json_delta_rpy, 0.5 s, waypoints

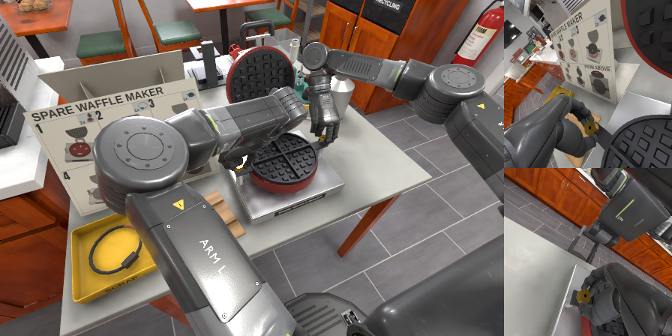R 533 -140 907, -1 0 -100, -98 18 1, 19, tips 15 30 124, 25 66 125, 5 62 125, -10 43 56, -22 42 51. L 529 132 907, 0 0 -100, -46 -89 0, 20, tips 15 -30 124, 23 -66 126, 6 -64 125, -10 -42 56, -22 -41 51. Base. Camera 133 266 1394, 59 -25 -77, -39 -92 0

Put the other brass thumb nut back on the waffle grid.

{"right": {"position": {"x": -0.5, "y": -0.2, "z": -4.6}, "rotation": {"roll": 0.0, "pitch": -0.2, "yaw": -6.3}, "grip": 0.04, "thumb": {"thumb_x": 1.9, "thumb_y": 16.3, "thumb_z": -5.0}, "index": {"index_x": -1.8, "index_y": -9.3, "index_z": -2.8}, "middle": {"middle_x": 0.0, "middle_y": -6.0, "middle_z": -2.6}, "ring": {"ring_x": -0.2, "ring_y": -0.3, "ring_z": -0.1}, "little": {"little_x": 0.5, "little_y": 0.0, "little_z": 0.0}}, "left": {"position": {"x": 0.2, "y": 0.3, "z": -4.4}, "rotation": {"roll": 0.0, "pitch": 0.0, "yaw": -6.3}, "grip": 0.05, "thumb": {"thumb_x": 0.0, "thumb_y": -15.0, "thumb_z": -4.0}, "index": {"index_x": -1.3, "index_y": 8.8, "index_z": -2.3}, "middle": {"middle_x": -0.1, "middle_y": 8.6, "middle_z": -3.2}, "ring": {"ring_x": -0.1, "ring_y": -0.6, "ring_z": -0.5}, "little": {"little_x": 0.0, "little_y": -1.0, "little_z": 0.0}}, "base": {"forward": -0.2, "left": -0.2, "turn_left": 0.0}}
